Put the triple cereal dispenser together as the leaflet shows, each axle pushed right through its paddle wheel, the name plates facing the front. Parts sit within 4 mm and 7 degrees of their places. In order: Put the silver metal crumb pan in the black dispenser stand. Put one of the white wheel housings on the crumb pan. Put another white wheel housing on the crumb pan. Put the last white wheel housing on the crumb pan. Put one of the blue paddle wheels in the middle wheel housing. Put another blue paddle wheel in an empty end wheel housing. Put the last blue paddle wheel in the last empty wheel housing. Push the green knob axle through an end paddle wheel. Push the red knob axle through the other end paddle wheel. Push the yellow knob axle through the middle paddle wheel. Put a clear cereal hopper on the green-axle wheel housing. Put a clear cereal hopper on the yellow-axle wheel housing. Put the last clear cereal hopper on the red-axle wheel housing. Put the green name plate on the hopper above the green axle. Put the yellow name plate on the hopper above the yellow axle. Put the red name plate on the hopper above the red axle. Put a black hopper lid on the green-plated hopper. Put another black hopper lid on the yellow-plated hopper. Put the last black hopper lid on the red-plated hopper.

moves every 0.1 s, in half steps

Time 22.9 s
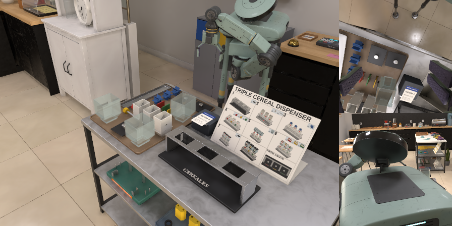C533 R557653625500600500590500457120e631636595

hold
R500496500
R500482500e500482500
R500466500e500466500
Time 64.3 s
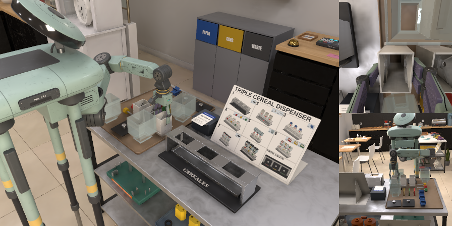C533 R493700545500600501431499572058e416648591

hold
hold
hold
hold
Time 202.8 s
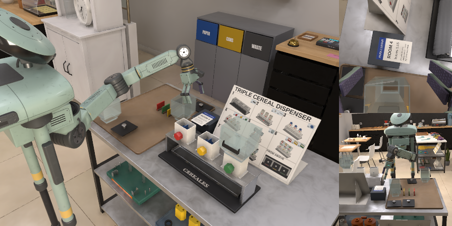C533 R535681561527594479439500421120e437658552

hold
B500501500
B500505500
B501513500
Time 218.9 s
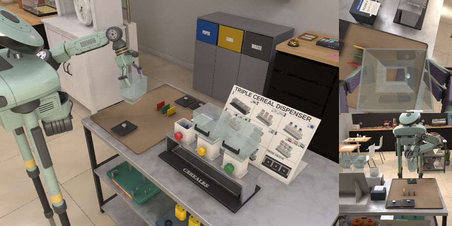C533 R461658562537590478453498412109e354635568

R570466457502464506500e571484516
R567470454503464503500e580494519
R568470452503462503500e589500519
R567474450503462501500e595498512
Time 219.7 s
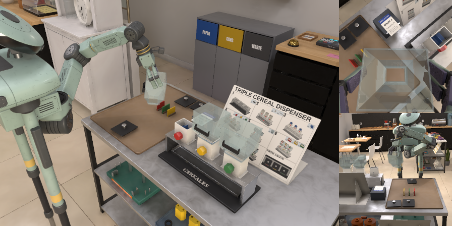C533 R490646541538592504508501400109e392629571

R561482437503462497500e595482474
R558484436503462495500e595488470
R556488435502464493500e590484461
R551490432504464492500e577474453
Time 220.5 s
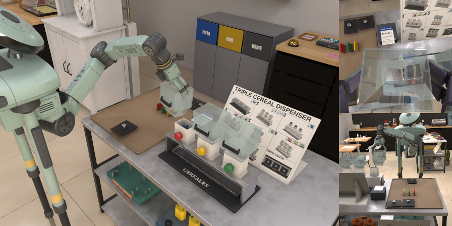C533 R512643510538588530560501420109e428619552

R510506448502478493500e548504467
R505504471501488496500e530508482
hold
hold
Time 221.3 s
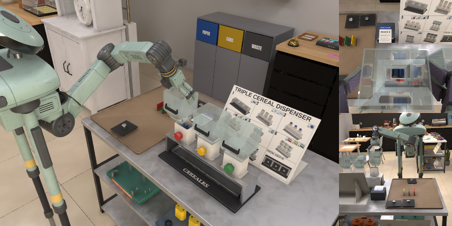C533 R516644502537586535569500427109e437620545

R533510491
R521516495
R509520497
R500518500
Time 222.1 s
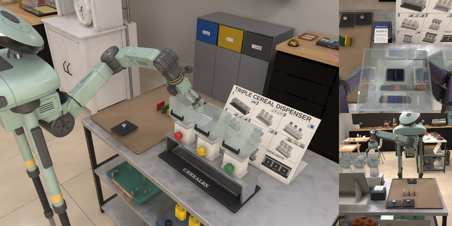C533 R521651501537586535568500427109e440623544

hold
hold
hold
R500502500500500500511
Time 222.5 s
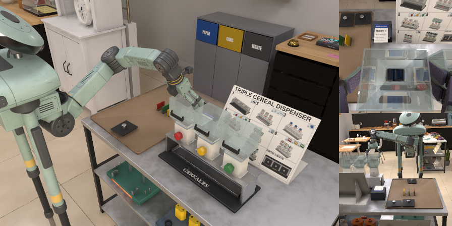C533 R521651501536586535568500427109e440623544

hold
hold
hold
hold
hold
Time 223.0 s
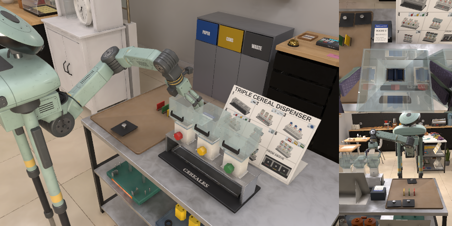C533 R521651501536586535568500427120e440623544

R490478491
R482454483
R478434486500502500500
R482430498500504500500
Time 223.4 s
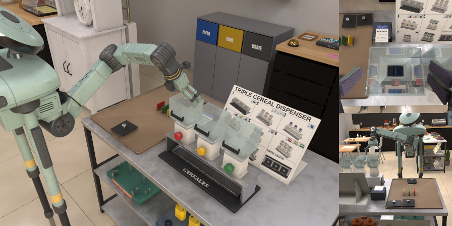C533 R518643499537586535568500427120e439619542

R484446522498508501500
R486472545497514503500e475508532
R482492572497520503500e465528558
R476504591497528503460
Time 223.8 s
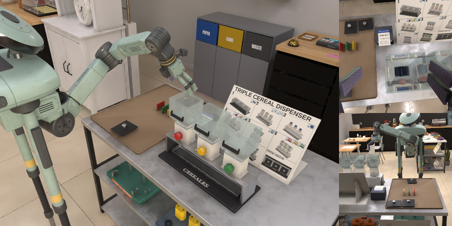C533 R514635508539588529560500420120e433620549

R472508598495530504460
R471510603494532502460
R475514599496530501460
R473516602496530501465
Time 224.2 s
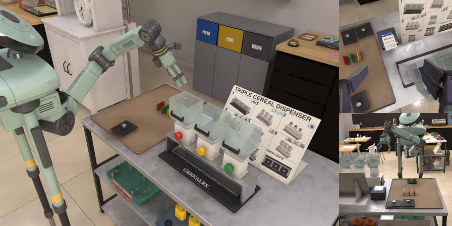C533 R508637530543589516539498408100e419630564

R473516602496532499500
R472516605495532497500e432544542
R473518602497532497500e435536533
R471520603497532497500e446546529
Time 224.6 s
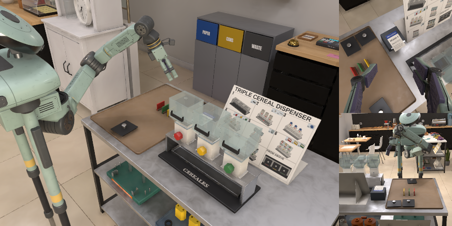C533 R502641552546589502516494401074e405641574

R473524600497532497500
R475528599498530494500e458538519
R474532598498530494500e454528514
R471536596497532492500
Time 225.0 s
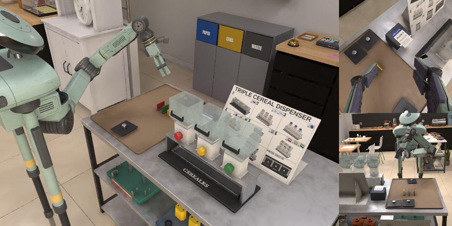C533 R496647574548587489492492401074e396650578

R474542591497532492500
R476552591499530492500
R478562584499530490500
R480572577498530488500
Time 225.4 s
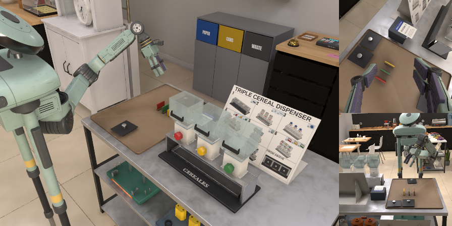C533 R491658593549583475468491406074e393660580

R483582563498530488500
R485590549498528488500
R489598537500528487500
R493604528500528487500
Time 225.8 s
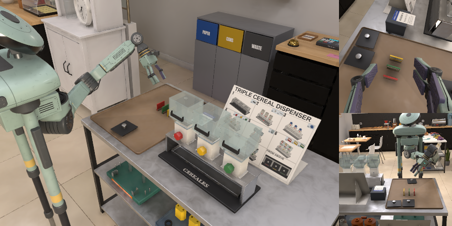C533 R487678604550578462447493415074e392672580

R496602514499528485500
R496600508499526485500
R497586505498522488500
R501564502499516490500
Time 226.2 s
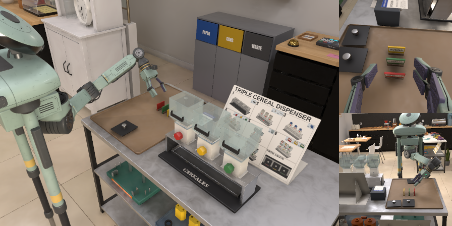C533 R487698607550572451431498427074e393684579

R500536500
hold
R498498501500502500500
hold
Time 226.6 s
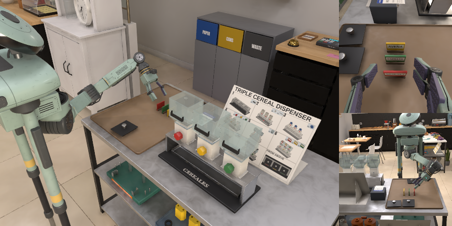C533 R486703607549571449428500430074e394687578

hold
R509514490
R519528481
R525536475
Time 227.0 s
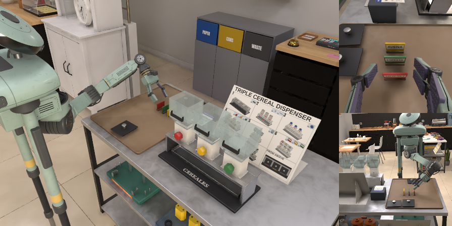C533 R488706605549571449428500431074e394689578

R525536475
R523534475
R519526481
R511516488
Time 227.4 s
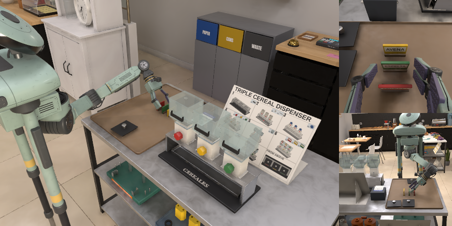C533 R493713600549571449428500431074e395694576

hold
R500500500
R500500500500500500476
hold
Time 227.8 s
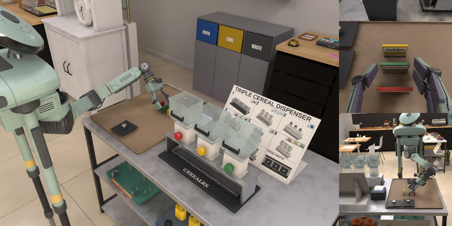C533 R494714599549571449428500430070e395694576

hold
hold
hold
hold
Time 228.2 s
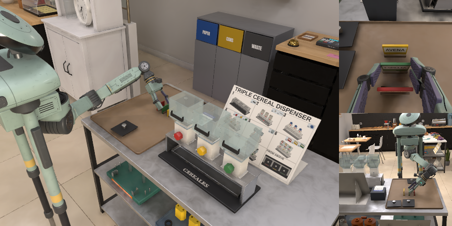C533 R494714599549571449428500430059e395694576

hold
hold
hold
hold
R501474497502498499500
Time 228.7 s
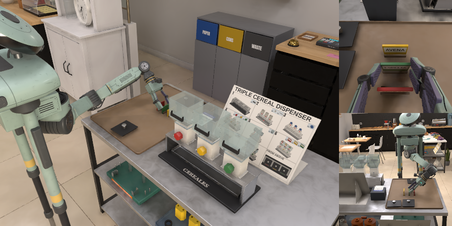C533 R494713599549571449428500430059e395694576

R503446495504494499500
R504418488509486495500
R508404480512476492500e463492504
R511400475513470489500e463492504
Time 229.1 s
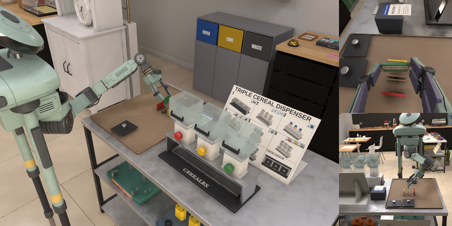C533 R495695596558572462439508422059e390691578

R512398468512468485500e463490504
R516398461511468483500e470486504
R516402454509470482500
R519408449505470484500
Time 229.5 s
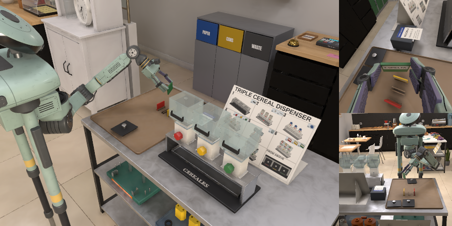C533 R499673587573566484461521410059e384687579

R521412444501470483500
R523416437498472482500
R524420433496472482500
R526424426494472483500e525466504
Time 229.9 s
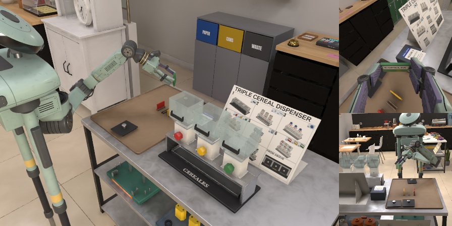C533 R504655573583556501485524404059e384680580

R527430423492472482500
R527436419490472482500
R527440417487472486500
R530446414485474486500
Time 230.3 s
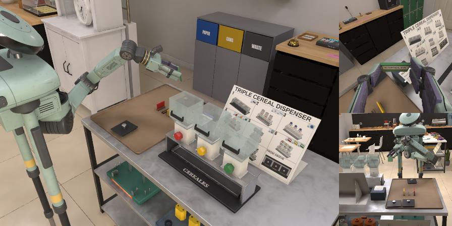C533 R510641555587546515508516402059e392670580

R531450411483474489500
R532456407482474491500e582436481
R532458402482472491500
R531464405483472493500
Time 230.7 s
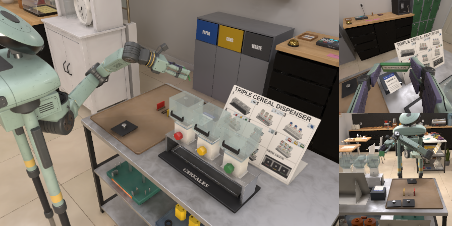C533 R517631535586543527529502404059e410655576

R530466403482472496500
R530472403485474499500
R532476402485474501500
R532478401488474502500
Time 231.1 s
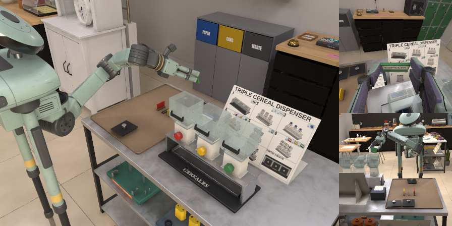C533 R524625513580546538547490412059e430638562

R533482398490474501500e590438398
R533486398492474503500e583450390
R531488399494474502500e574456382
R531490399496478501500
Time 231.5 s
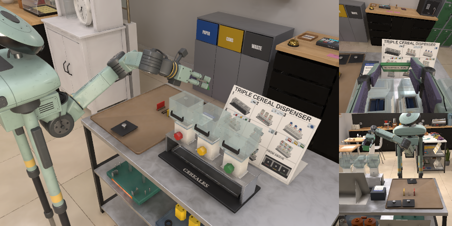C533 R531622491570550551564487424059e448626538

R530494397499484503500
R531500399501492502500
R534502395
R535506397
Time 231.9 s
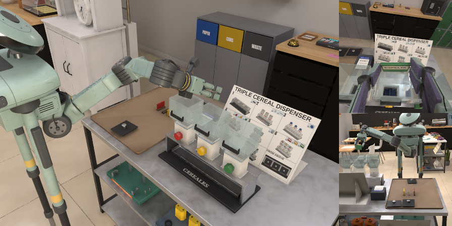C533 R538622469566551555569488429059e458622513

R535510397
R536514395
R534520400
R532530407
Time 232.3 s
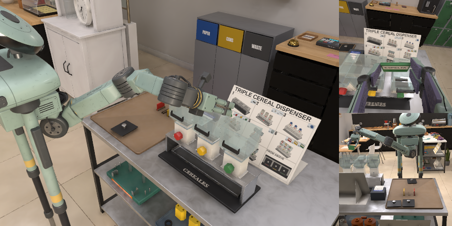C533 R545625447566551555569488429059e462623490

R529542418
R522564442
R514582466
R508582485
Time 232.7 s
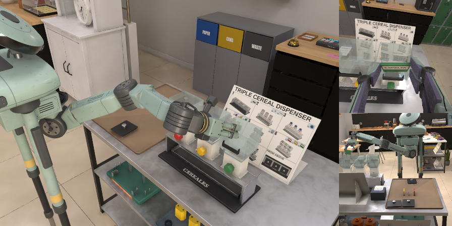C533 R549639435567550555568488428059e465630478

R503566497
R500536500
hold
hold
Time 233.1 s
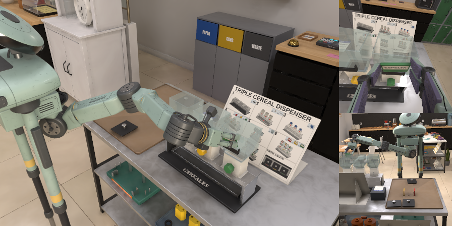C533 R549646435567551555568488428059e467634480

hold
R510504509500498500500
R518506515
R513510513
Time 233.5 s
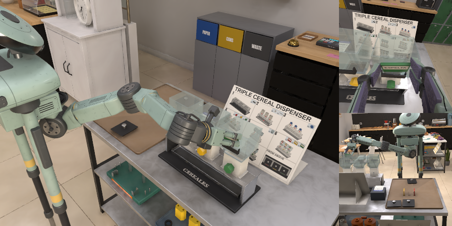C533 R551647437566551555569488429059e467635480

R502512506
R497514503e508514510
R499516503e506514506
R501514502503500501500
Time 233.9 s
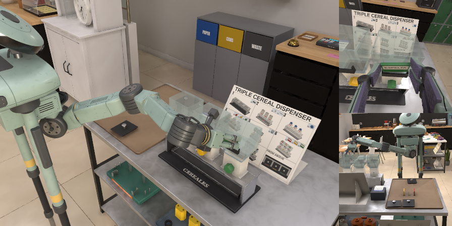C533 R551650438566551555569488428059e468637482

R501506497506500504500
R501502497506500506500
R501504497506500504500
R501504497506500504500
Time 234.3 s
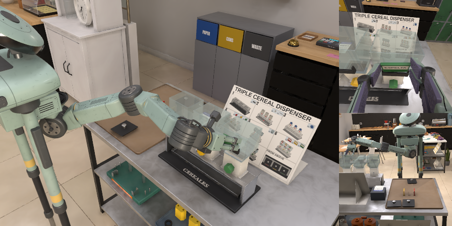C533 R552651437564550557569494428059e468637480

R503504497506500506500
R503504497506500506500
R501504497506500504500
hold
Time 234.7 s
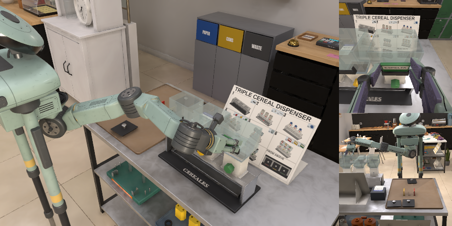C533 R552652437562550560569500428059e468638476

hold
hold
R500500500500500500513
hold
hold
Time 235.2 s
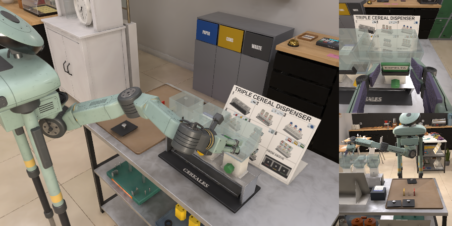C533 R552652437562550560569500428066e468638476

hold
hold
hold
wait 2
R486488484
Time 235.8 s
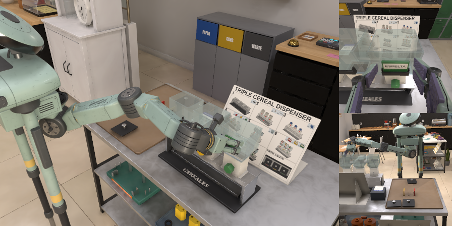C533 R552652437562550560569500428072e468638476

R471474472
R467462477498504501500
R472454497497508503503
R479442526497516503500
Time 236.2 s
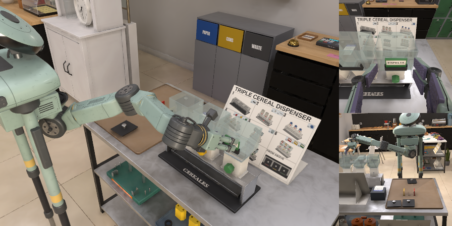C533 R546644433564552557567499426074e466633476

R481432549495522504500
R480434572495526504500
R478442584497528503500
R475452593499530503500
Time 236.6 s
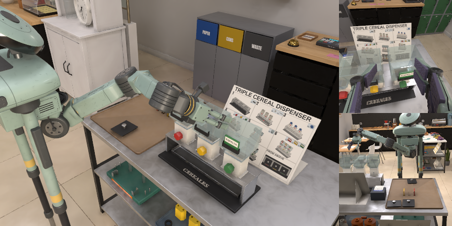C533 R541630447572554543552498414075e463625500

R473464594499530504500e469498633
R472472598501530504500e464512630
R473480602503530503500
R471488603506530504500
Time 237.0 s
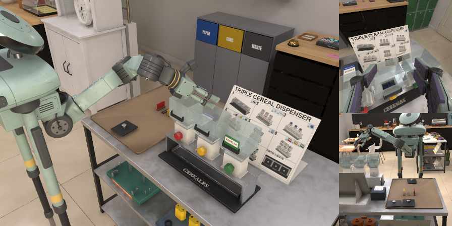C533 R535624468579556525530500405075e454626528

R471492603506530504500
R471500603506530504500
R471504607508530506500
R471508603508530506500e444560584
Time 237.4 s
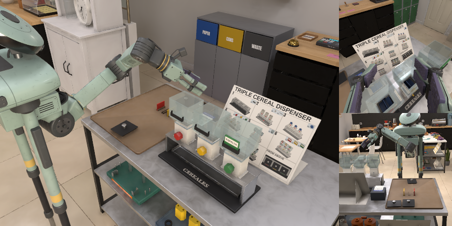C533 R528623490582557510508506400075e441635552

R471512601507532508500e447566573
R471518603508532510500e444566565
R471522603507532508500e445562555
R470524599505532509500e450560545
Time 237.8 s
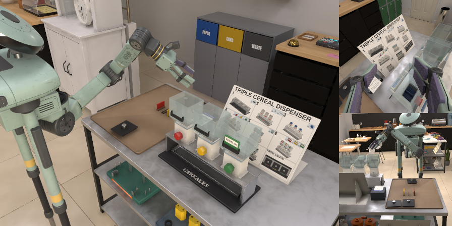C533 R521626512579562494483512402075e429649566

R470528599506532511500e453558537
R471532596504530511500e459552529
R471536596502532512500e463548523
R471538594499532511500e472544516
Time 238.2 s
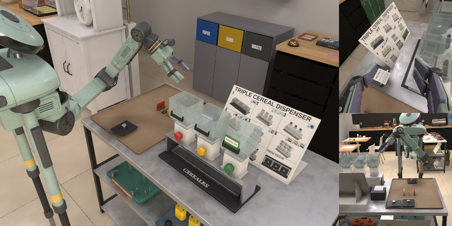C533 R515633533570568477459512410075e420661573

R472542592498532511500
R471546590495532510500
R473550587494532508500e476522510
R473556587494528506500e467510513
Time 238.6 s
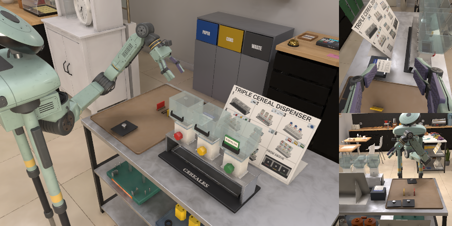C533 R508643553557571459437505422075e415668575

R474558585492524507500e462500513
R474562585495516504500e468506511
R474566580498508501500
R478572577e457516510
